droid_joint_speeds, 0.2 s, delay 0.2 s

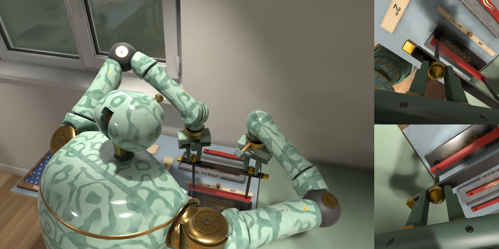R joints 89 39 -72 108 134 -131 -68, 466 -169 266, 0 -1 -100, -7 100 -1, 26. L joints 135 10 -122 112 138 -68 149, 387 25 265, 0 1 -100, 72 -69 -1, 26. Torso joints 303. Base. Camera -201 -424 1032, 60 49 -64, 62 -78 -1

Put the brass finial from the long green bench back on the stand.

[0.18, 0.03, -0.23, 0.00, -0.06, 0.24, 0.82, 1.00, -0.19, 0.11, 0.19, 0.02, -0.14, -0.24, -0.73, 1.00, -0.001, 0.000, 0.000, 0.00]
